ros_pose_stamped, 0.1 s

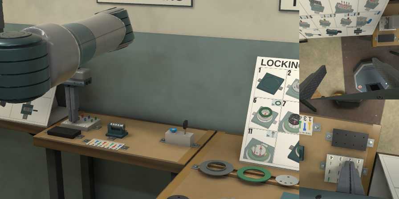R 718 29 34, 0 0 -100, 9 100 0, 1. L 613 272 306, 0 0 -100, 0 -100 0, 128. Camera -635 -754 590, 89 34 -31, 35 -94 -2
right_pose: {position: {x: 0.7178, y: 0.0286, z: 0.0338}, orientation: {x: 0.043, y: 0.999, z: 0.000, w: 0.000}}
right_gripper: {position: 0.0007}
left_pose: {position: {x: 0.6129, y: 0.2723, z: 0.3060}, orientation: {x: 1.000, y: 0.001, z: -0.001, w: 0.001}}
left_gripper: {position: 0.1280}

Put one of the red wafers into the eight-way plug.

right_pose: {position: {x: 0.7176, y: 0.0282, z: 0.0387}, orientation: {x: 0.042, y: 0.999, z: 0.000, w: 0.001}}
right_gripper: {position: 0.0003}
left_pose: {position: {x: 0.6130, y: 0.2723, z: 0.3059}, orientation: {x: 1.000, y: 0.002, z: -0.001, w: 0.001}}
